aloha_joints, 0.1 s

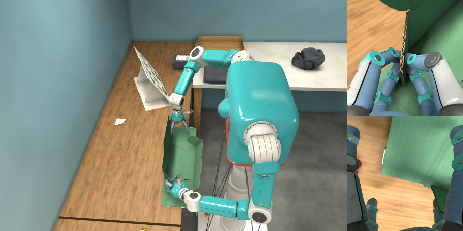R joints 56 55 -90 102 66 -60 6, 378 -274 861, 0 0 -100, 50 86 0, 126, tips 0 -73 123, 73 0 123, 0 73 123, -73 0 123. L joints -10 12 -15 94 78 -37 53, 390 129 861, 61 -72 -34, -43 -66 62, 0, tips 0 5 121, 9 0 121, 0 -8 122, -7 0 123. Torso joints 595. Base. Camera 249 984 2102, 9 -74 -67, -100 -8 -4
[-0.183, 0.212, -0.270, 1.642, 1.360, -0.644, 0.927, 0.00, 0.000, 0.005, 0.121, 0.009, 0.000, 0.121, 0.000, -0.008, 0.122, -0.007, 0.000, 0.123, 0.974, 0.958, -1.572, 1.783, 1.144, -1.050, 0.104, 1.00, 0.000, -0.073, 0.123, 0.073, 0.000, 0.123, 0.000, 0.073, 0.123, -0.073, 0.000, 0.123, 0.595, 0.000, 0.000, 0.000]

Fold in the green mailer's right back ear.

[-0.171, 0.206, -0.273, 1.600, 1.337, -0.635, 0.928, 0.00, 0.000, -0.017, 0.103, -0.023, 0.000, 0.094, 0.000, 0.024, 0.093, 0.026, 0.000, 0.091, 0.959, 0.964, -1.579, 1.845, 1.100, -1.065, 0.166, 1.00, 0.000, -0.072, 0.124, 0.072, 0.000, 0.123, 0.000, 0.072, 0.123, -0.073, 0.000, 0.123, 0.594, 0.000, 0.000, 0.000]
